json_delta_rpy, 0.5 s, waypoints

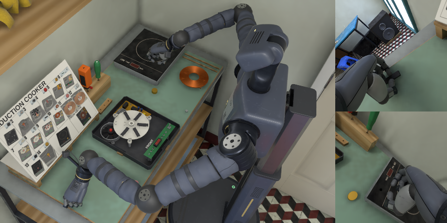R 493 -359 963, 0 0 -100, 99 -17 0, 7, tips 18 31 106, 18 63 108, 6 43 74, -10 40 66, -21 39 60. L 620 376 831, 0 0 -100, -26 -97 0, 2, tips 18 -34 106, 18 -59 108, 7 -43 68, -9 -40 60, -21 -40 54. Base. Camera 209 910 2253, 9 -61 -79, -96 -25 8

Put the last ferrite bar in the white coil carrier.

{"right": {"position": {"x": 0.5, "y": 0.2, "z": -0.2}, "thumb": {"thumb_x": 0.1, "thumb_y": -0.1, "thumb_z": 0.0}, "index": {"index_x": 0.0, "index_y": -0.1, "index_z": -0.1}, "middle": {"middle_x": 0.0, "middle_y": 0.8, "middle_z": -0.5}, "ring": {"ring_x": 0.0, "ring_y": 0.1, "ring_z": 0.0}, "little": {"little_x": 0.2, "little_y": -0.1, "little_z": 0.0}}, "left": {"position": {"x": -0.8, "y": -5.0, "z": 31.8}, "rotation": {"roll": 0.0, "pitch": 0.1, "yaw": -2.0}, "grip": 0.00, "thumb": {"thumb_x": 0.0, "thumb_y": -6.0, "thumb_z": -2.0}, "index": {"index_x": 1.0, "index_y": 5.8, "index_z": -3.1}, "middle": {"middle_x": 0.0, "middle_y": -1.0, "middle_z": -4.5}, "ring": {"ring_x": -0.9, "ring_y": -1.7, "ring_z": -4.4}, "little": {"little_x": -0.4, "little_y": -0.9, "little_z": -2.7}}}
